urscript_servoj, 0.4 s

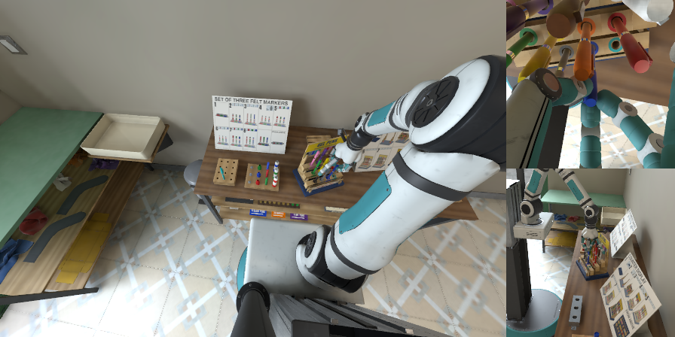R joints 20 15 124 1 41 110, 457 -144 182, 0 1 -100, -65 -76 -1, 7, tips 0 -11 146, 96 -31 142, 7 10 145, -7 10 145, -89 -29 145. Torso joints 693. Base. Camera 9 193 844, 51 5 -86, 10 -99 0
servoj([0.3530, 0.2532, 2.1692, 0.0114, 0.7192, 1.9133])
rq_move(243)
set_thumb([0.000, -0.011, 0.146])
set_index([0.096, -0.031, 0.142])
set_middle([0.007, 0.010, 0.145])
set_ring([-0.007, 0.010, 0.145])
set_little([-0.089, -0.029, 0.145])
set_torso([0.693])
set_base([0.000, 0.000, 0.0000])

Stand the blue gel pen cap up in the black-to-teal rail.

servoj([0.3519, 0.2697, 2.1723, 0.0114, 0.6993, 1.9141])
rq_move(255)
set_thumb([0.000, -0.002, 0.140])
set_middle([0.003, 0.003, 0.141])
set_ring([-0.004, 0.004, 0.142])
set_base([0.000, 0.000, -0.0001])
